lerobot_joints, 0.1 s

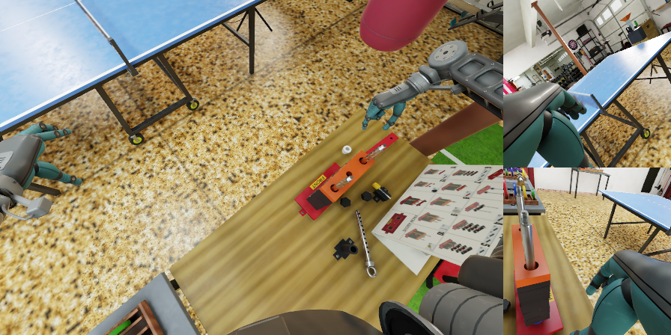R joints 99 69 -120 61 143 -91 -83, 456 -511 224, -36 11 -93, 29 96 0, 36, tips 15 12 125, 15 82 126, 6 44 75, -10 40 67. L joints -9 76 18 137 44 -61 48, 499 341 366, 39 -1 -92, -92 0 -39, 96, tips 15 12 123, 21 -106 124, 4 -106 125, -13 -107 122. Torso joints 373. Base. Head -15 68. Camera 215 -15 752, 36 -10 -93, -26 -97 0
{"right_j1.pos": 99.2, "right_j2.pos": 68.9, "right_j3.pos": -120.0, "right_j4.pos": 60.6, "right_j5.pos": 143.0, "right_j6.pos": -90.7, "right_j7.pos": -82.5, "right_grip.pos": 37, "right_thumb_x.pos": 15.1, "right_thumb_y.pos": 12.1, "right_thumb_z.pos": 124.5, "right_index_x.pos": 15.3, "right_index_y.pos": 81.9, "right_index_z.pos": 125.6, "right_middle_x.pos": 6.1, "right_middle_y.pos": 43.6, "right_middle_z.pos": 74.6, "right_ring_x.pos": -10.0, "right_ring_y.pos": 40.1, "right_ring_z.pos": 66.6, "left_j1.pos": -9.4, "left_j2.pos": 75.8, "left_j3.pos": 17.9, "left_j4.pos": 136.7, "left_j5.pos": 44.5, "left_j6.pos": -61.4, "left_j7.pos": 48.1, "left_grip.pos": 100, "left_thumb_x.pos": 15.1, "left_thumb_y.pos": 12.0, "left_thumb_z.pos": 123.1, "left_index_x.pos": 21.1, "left_index_y.pos": -105.7, "left_index_z.pos": 124.2, "left_middle_x.pos": 4.0, "left_middle_y.pos": -106.2, "left_middle_z.pos": 125.3, "left_ring_x.pos": -12.5, "left_ring_y.pos": -106.9, "left_ring_z.pos": 121.5, "t1.pos": 373.3, "forward.pos": 0.0, "left.pos": 0.0, "turn_left.pos": 0.0, "pan.pos": -15.1, "tilt.pos": 68.1}

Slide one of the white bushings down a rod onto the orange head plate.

{"right_j1.pos": 91.4, "right_j2.pos": 69.3, "right_j3.pos": -114.8, "right_j4.pos": 57.5, "right_j5.pos": 144.8, "right_j6.pos": -85.7, "right_j7.pos": -78.1, "right_grip.pos": 38, "right_thumb_x.pos": 14.9, "right_thumb_y.pos": 11.3, "right_thumb_z.pos": 124.6, "right_index_x.pos": 15.2, "right_index_y.pos": 82.5, "right_index_z.pos": 125.6, "right_middle_x.pos": 6.1, "right_middle_y.pos": 43.5, "right_middle_z.pos": 74.0, "right_ring_x.pos": -10.0, "right_ring_y.pos": 39.4, "right_ring_z.pos": 66.0, "left_j1.pos": -9.7, "left_j2.pos": 75.9, "left_j3.pos": 18.1, "left_j4.pos": 136.7, "left_j5.pos": 44.4, "left_j6.pos": -61.3, "left_j7.pos": 48.1, "left_grip.pos": 100, "left_thumb_x.pos": 15.0, "left_thumb_y.pos": 12.0, "left_thumb_z.pos": 123.1, "left_index_x.pos": 21.1, "left_index_y.pos": -105.7, "left_index_z.pos": 124.2, "left_middle_x.pos": 4.0, "left_middle_y.pos": -106.2, "left_middle_z.pos": 125.3, "left_ring_x.pos": -12.6, "left_ring_y.pos": -106.9, "left_ring_z.pos": 121.5, "t1.pos": 373.7, "forward.pos": 0.0, "left.pos": 0.0, "turn_left.pos": 0.0, "pan.pos": -15.1, "tilt.pos": 68.1}
